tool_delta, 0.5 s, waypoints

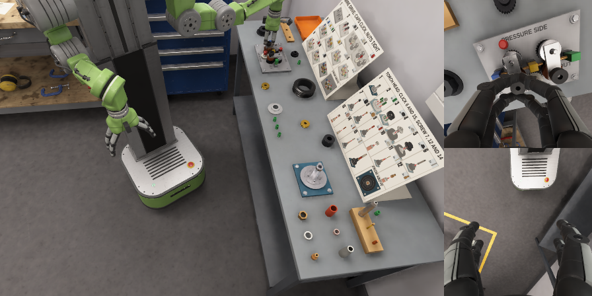R -293 796 553, 0 100 0, 83 0 55, 126, tips 18 -74 147, 18 74 147, -18 74 147, -18 -74 147. L 261 887 1233, 0 100 0, -18 0 -98, 0, tips 19 5 146, 18 -2 145, -18 -5 146, -18 2 145. Base. Camera 1761, 2 83 55, 100 -2 0

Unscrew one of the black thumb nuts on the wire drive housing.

R500500500i500500500m500500500 L500500499500500377501t500505500i500492501m500495500r500508501 B500500500
